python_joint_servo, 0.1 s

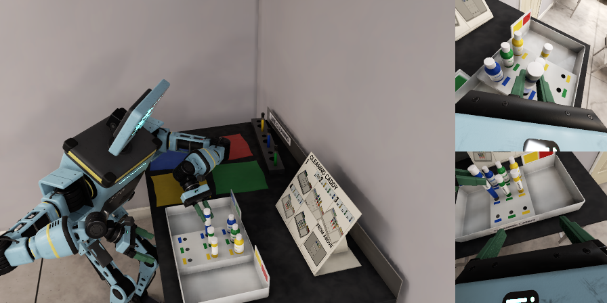R joints 127 87 -83 136 -92 49 -166, 468 -272 153, 61 48 -64, 62 -78 0, 110. L joints 115 24 -77 119 -141 78 -114, 550 -22 135, 73 -38 -57, -47 -88 -1, 22. Torso joints 342. Base. Camera 1242 -1085 1216, -42 74 -53, 88 48 -2
right.servo_j([2.225, 1.516, -1.444, 2.366, -1.599, 0.864, -2.893])
right.gripper.move(0.110)
left.servo_j([2.004, 0.415, -1.352, 2.071, -2.463, 1.364, -1.991])
left.gripper.move(0.022)
torso.move(0.342)
base.move(0.000, 0.000, 0.000)

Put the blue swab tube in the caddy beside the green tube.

left.servo_j([2.000, 0.421, -1.355, 2.078, -2.468, 1.363, -1.989])
left.gripper.move(0.015)
